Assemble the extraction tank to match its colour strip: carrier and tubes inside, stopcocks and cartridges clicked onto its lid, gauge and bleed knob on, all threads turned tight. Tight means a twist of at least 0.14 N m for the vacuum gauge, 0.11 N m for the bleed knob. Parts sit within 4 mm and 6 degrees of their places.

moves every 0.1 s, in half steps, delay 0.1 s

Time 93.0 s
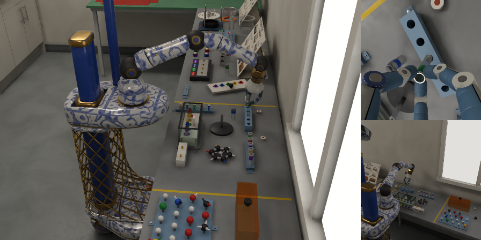C533 R585759688490597524538526411010t500486646i511506646m489506647e515676688

R444400478498476496500
R421414470496466496500
R405428466496458496500
R397446462496456496500
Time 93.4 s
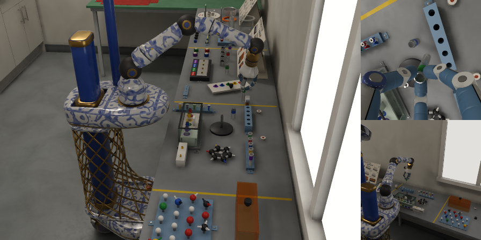C533 R571736683490598520557522421010t500486646i511506646m489507647e499652689

R388458459496454496500
R384468457496454498500
R384474457496454498500
R384482455496454500500
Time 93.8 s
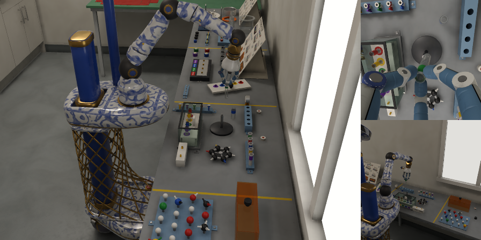C533 R550728676489598514578517441010t500486646i511506646m489507647e484639687

R382490455494454500500
R382500455494454502500
R384512457496458502500
R401536462498466502500
